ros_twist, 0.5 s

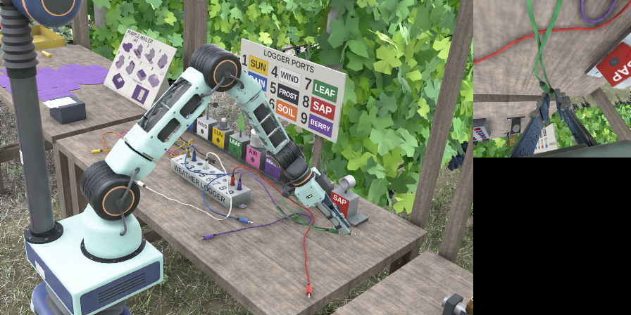R 635 -209 73, 43 -51 -74, 79 61 5, 15. Base. Camera -454 -942 922, 60 66 -45, 75 -65 5

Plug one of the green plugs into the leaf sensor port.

twist: {linear: {x: 0.003, y: -0.014, z: -0.077}, angular: {x: -0.13, y: 0.01, z: 0.06}}
gripper: {position: 0.025}
cmd_vel: {linear: {x: 0.000, y: 0.000}, angular: {z: 0.000}}
